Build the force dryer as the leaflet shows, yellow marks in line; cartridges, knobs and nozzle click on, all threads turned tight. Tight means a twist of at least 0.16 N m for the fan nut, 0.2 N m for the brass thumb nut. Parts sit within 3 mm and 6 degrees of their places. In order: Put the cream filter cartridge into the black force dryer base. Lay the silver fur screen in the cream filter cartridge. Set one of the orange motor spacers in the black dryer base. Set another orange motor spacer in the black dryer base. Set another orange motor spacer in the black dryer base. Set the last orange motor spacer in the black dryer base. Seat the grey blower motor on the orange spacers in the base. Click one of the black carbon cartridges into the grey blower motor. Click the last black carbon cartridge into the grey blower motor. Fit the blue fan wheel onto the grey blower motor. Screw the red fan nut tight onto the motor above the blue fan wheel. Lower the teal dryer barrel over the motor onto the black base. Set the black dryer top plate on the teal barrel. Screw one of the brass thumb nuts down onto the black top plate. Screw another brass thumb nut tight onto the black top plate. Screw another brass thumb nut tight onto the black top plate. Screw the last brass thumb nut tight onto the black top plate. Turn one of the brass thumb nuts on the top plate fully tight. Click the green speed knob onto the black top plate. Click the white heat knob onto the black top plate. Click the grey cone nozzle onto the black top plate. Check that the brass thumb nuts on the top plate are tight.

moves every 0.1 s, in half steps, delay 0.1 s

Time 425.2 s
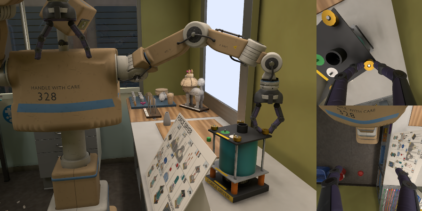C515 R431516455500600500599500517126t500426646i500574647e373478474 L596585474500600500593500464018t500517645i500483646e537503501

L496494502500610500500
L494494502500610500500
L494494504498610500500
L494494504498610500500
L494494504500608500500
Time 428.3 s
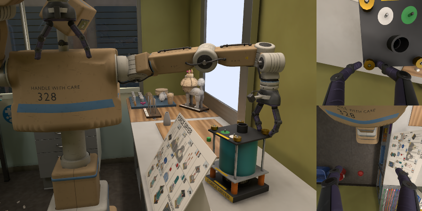C515 R431516455500600500599500517126t500426646i500574647e373478474 L596586473500600500457500590035t500526646i500474646e546524506

L494496502498410500500e492476490
L494496502500388500500
L494496504500388500500
L494496504500388498500
L496496504500388498500
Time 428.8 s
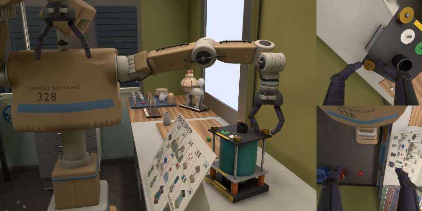C515 R431516455500600500599500517126t500426646i500574647e373478474 L596586474500600500404500529035t500526646i500474646e543516502

L496496502500388500500
L494496502500388500500
L494496502500386498500
L496496504500388498500
L496496504500388498500
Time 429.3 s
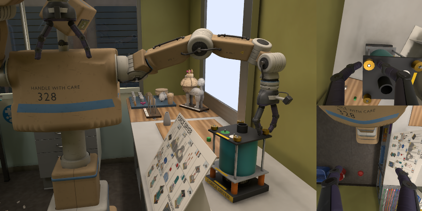C515 R431516455500600500599500517126t500426646i500574647e373478474 L596586474500600500426500433035t500526646i500474646e539508500

L494496502500388500500
L494496502500388500500
L496496502500388500500
L498496502500388498500
L496496502502388498500
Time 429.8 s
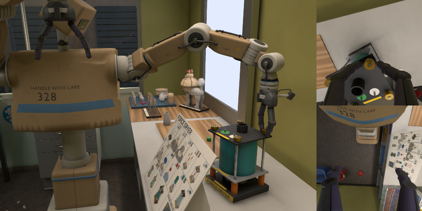C515 R431516455500600500599500517126t500426646i500574647e373478474 L596586474499600500518500402035t500526646i500474646e537504500

L496496502502386500500
L496496502500388500500
L498496502500388498500
L496496502500386498500
L496496502500386500500
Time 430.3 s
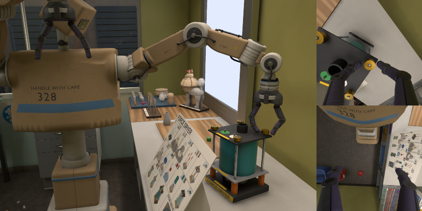C515 R431516455500600500599500517126t500426646i500574647e373478474 L596586473500600500594500466035t500526646i500474646e537503502

L496496504500390500500
L498496504500386500500
L498496502500386500500t500496500i500505500
L496498504500386500500
L496496504500388500500t500496500
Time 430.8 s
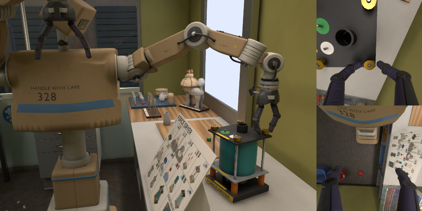C515 R431516455500600500599500517126t500426646i500574647e373478474 L596586473500600499578500562032t500525646i500476646e539505502

L494496502500386500500t500496500i500505500
L494496502500396500500t500496500i500505500
L496496504500434500500t500496500
L496496504500476500500t500500501i500501500
Lt500487495i500520491
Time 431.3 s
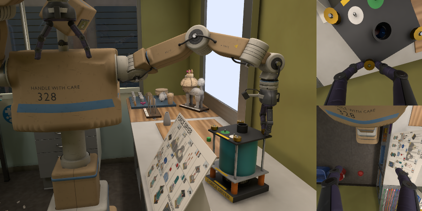C515 R431516455500600500599500517126t500426646i500574647e373478474 L596586474500600499509501600023t500520646i500481647e540508501

Lt500474487i500538478
L496496502500500500500t500466479i500548465
Lt500467480i500547467
L496494502500524500500i500547467
L496494502500570500500t500468481
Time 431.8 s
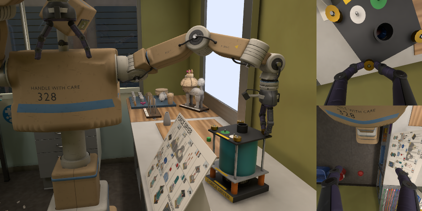C515 R431516455500600500599500517126t500426646i500574647e373478474 L596586474500600500510500600018t500517645i500483645e540508501

L496494502500602500500
L496494502500612500500
L496494502500614498500
L496494502500616498500
L494494502500616500500
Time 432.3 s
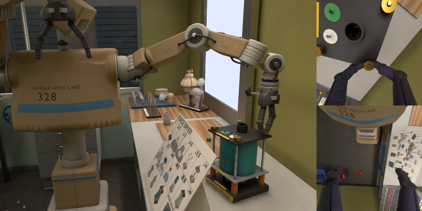C515 R431516455500600500599500517126t500426646i500574647e373478474 L596586474500600500585500552018t500517645i500483645e538504502

L494494502500612500500
L494494502500616500500
L494494502500614500500
L494494502500614500500
L494494502498612500500
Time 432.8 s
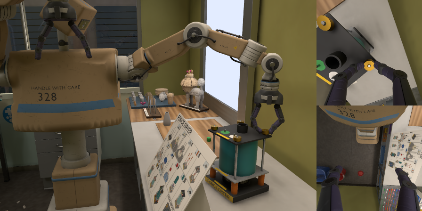C515 R431516455500600500599500517126t500426646i500574647e373478474 L596586474500600501588501453018t500517645i500483645e537503501

L494494502498612500500
L494494502500616500500
L494494502500614500500
L494494502500614500500
L494494504498614500500
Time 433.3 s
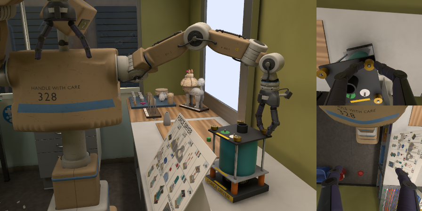C515 R431516455500600500599500517126t500426646i500574647e373478475 L596586474500600501505501400018t500517645i500483645e537505499

L494494504498612500500
L494494504500616500500
L494494504500612500500
L494496504500612500500
L494496504498616500500
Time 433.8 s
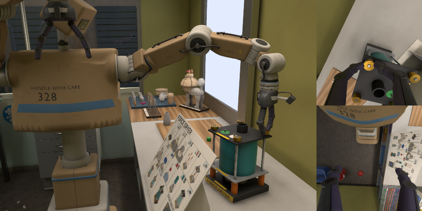C515 R431516455500600500599500517126t500426646i500574647e373478475 L596586473500600501417501444018t500517645i500483646e539509499

L494494504500616500500
L494494504500614500500
L494496504500612500500
L494496504500612502500
L496494504500614502500t500482492i500527487
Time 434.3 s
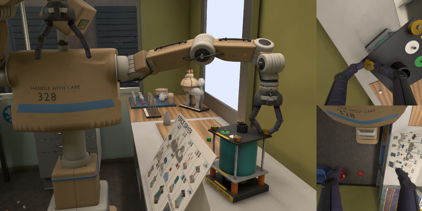C515 R431516455500600500599500517126t500426646i500574647e373478475 L596586473501600500410501544018t500517645i500483645e544519503

L496494504498614500500t500501500i500501500
L494496504498588500500t500502500i500498500
L494496504500544500500t500503500i500496500
Lt500505500i500494500
Lt500506500i500494500
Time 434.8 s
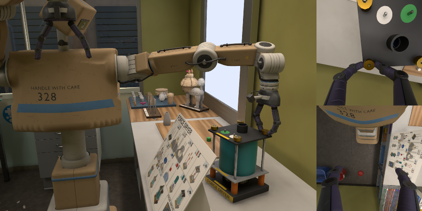C515 R431516456500600500599500517126t500426646i500574647e373478474 L596586474500600500461500592025t500521645i500479646e546523506

Lt500504501
L494496502500474500500
L494496502500432500500t500501501
L494496502500400500500e490474484
L494496502498388498500
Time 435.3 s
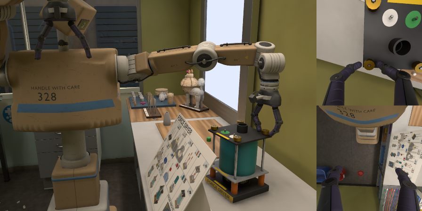C515 R431516455500600500599500517126t500426646i500574647e373478474 L596586474500600500434500575035t500526646i500474646e545520504

L494496502500386498500e481462479
L494496504500386500500
L494496504500388500500
L496496502500388498500
L496496502500388498500
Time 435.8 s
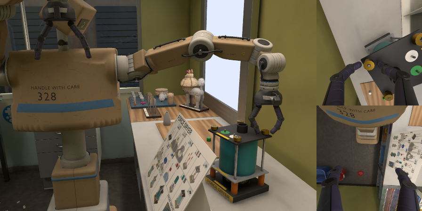C515 R431516455500600500599500517126t500426646i500574647e373478474 L596586474500600500402500482036t500526646i500474646e540510500

L494496502500386498500
L496494502500386498500
L496494502500386500500
L496496502500388500500
L496498502500388498500
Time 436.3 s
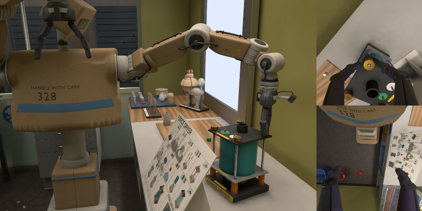C515 R431516455500600500599500517126t500426646i500574647e373478474 L596586474500600500465500406036t500526646i500474646e538505500

L496496502500388498500
L496494502500386500500
L496496502500386500500
L498496502500386500500
L498496502502388500500
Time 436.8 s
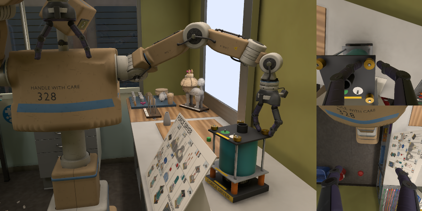C515 R431516455500600500599500517126t500426646i500574647e373478474 L596586473500600500563500422036t500526646i500474646e537503501

L496496502502388500500
L496496504500388498500
L496496504500388498500
L496496504500388500500
L496496502500386500500
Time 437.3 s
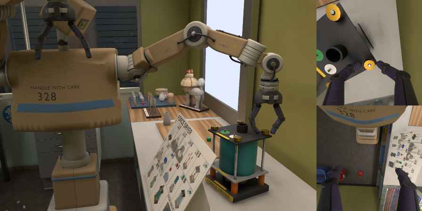C515 R431516455500600500599500517126t500426646i500574647e373478474 L596586473500600500599500513036t500526646i500474646e538504502

L496496502500386500500t500494500i500504501
L496496502500388500500
L496498504500386500500i500504500
L496498504500388500500t500499500i500506500
L496496502500412500500i500506500
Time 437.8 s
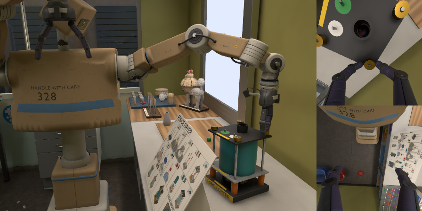C515 R431516455500600500599500517126t500426646i500574647e373478474 L596586474500600500539500592027t500521646i500478647e540508501

L494496502500456500500
Li500506500
Lt500491497i500511496
Lt500477490i500530484
Lt500466481i500544469
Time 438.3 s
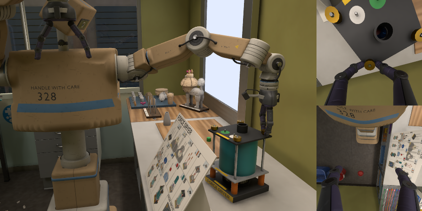C515 R431516455500600500599500517126t500426646i500574647e373478475 L596586473500600500511500599022t500521646i500482647e540509500

L496496504500500500500t500464479i500547465
Lt500467482i500545470
L496494504t500473487i500538477
Lt500479491i500531484
Lt500484494i500524489
hold
L496494504500508500500
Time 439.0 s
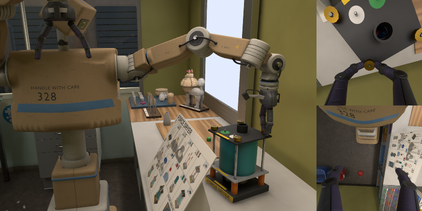C515 R431516455500600500599500517126t500426646i500574647e373478475 L596586473500600500511500599019t500519645i500483646e540510500

L496496504500546500500t500480491i500530485
L496496504500588500500t500476489i500534481
L496494504500610500500t500473487i500538477
L498494504500614500500t500470484i500542472
L496496502500614498500t500467482i500546468
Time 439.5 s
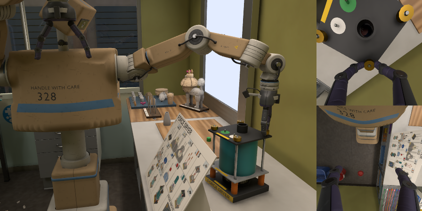C515 R431516455500600500599500517126t500426646i500574647e373478475 L596586474499600500567500574019t500518645i500483646e539507501

L496494502500614498500t500467481i500548466
L496494502500614500500
L496494502500614500500
L496494502498614500500
L496494502498616500500
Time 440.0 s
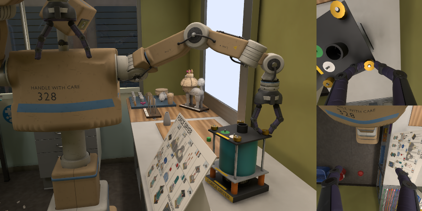C515 R431516455500600500599500517126t500426646i500574647e373478474 L596586474500600501598501481018t500518645i500483646e538504502

L496494502500614500500
L496494502500612498500
L496494502500616498500
L494494502498616500500
L494494502500612500500
